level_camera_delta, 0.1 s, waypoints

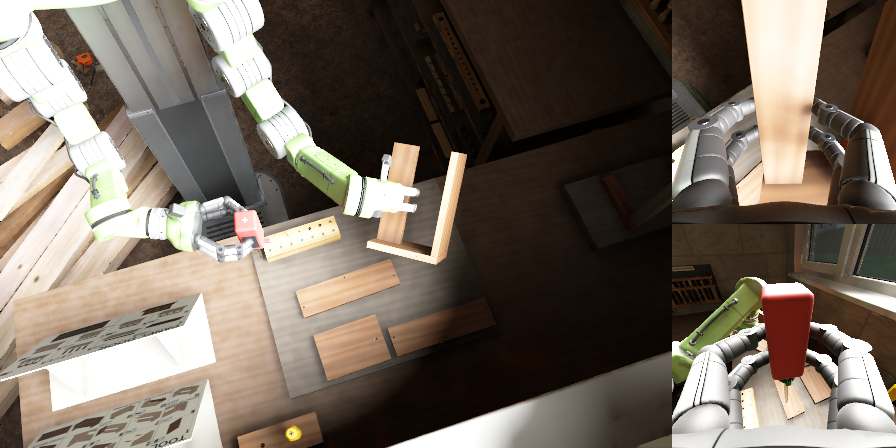R -191 941 375, 98 17 -3, -3 0 -100, 35, tips 18 -23 145, 18 28 146, -18 28 146, -18 -23 145. L 125 1151 550, 39 83 41, 90 -25 -36, 53, tips 20 33 146, 18 -35 146, -18 -34 146, -18 34 146. Base. Camera 2208, -2 92 38, 100 2 0

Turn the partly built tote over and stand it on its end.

R499499500500500500486t500538479i500446466m500446466r500549468 L522513500539512477485t499460482i497556470m497555471r497445470 B500499500
